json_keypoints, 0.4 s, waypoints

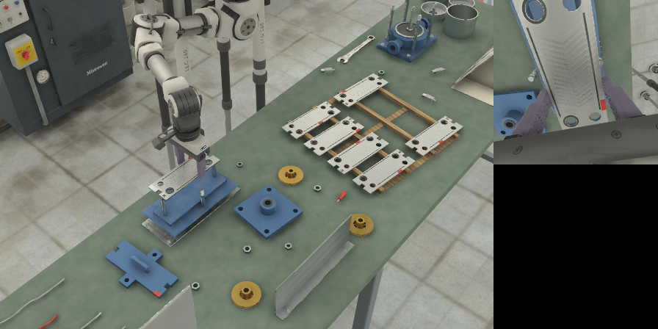R 658 -403 140, -1 -1 -100, -96 -28 1, 69. Base. Camera 1719 -847 1280, -61 36 -71, 52 85 -2
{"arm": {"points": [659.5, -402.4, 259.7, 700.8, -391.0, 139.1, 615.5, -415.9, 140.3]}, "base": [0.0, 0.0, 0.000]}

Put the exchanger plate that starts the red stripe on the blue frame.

{"arm": {"points": [667.6, -397.1, 250.7, 702.9, -385.9, 130.0, 627.7, -409.7, 131.5]}}
